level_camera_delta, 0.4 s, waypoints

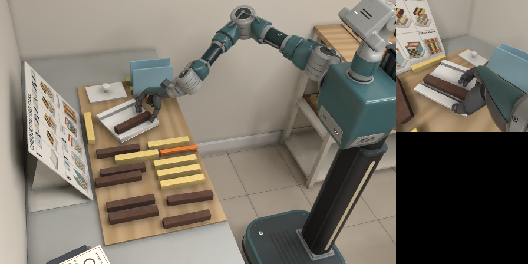R -97 1062 1211, -36 87 -33, -72 -3 70, 52, tips 14 7 125, 24 74 125, 7 74 125, -10 40 66, -22 39 59. Base. Camera 1128, 7 68 73, 100 -10 0

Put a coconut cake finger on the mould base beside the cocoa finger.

R511475506500500500488t501512499i500500500m500501500r500500500l501499501
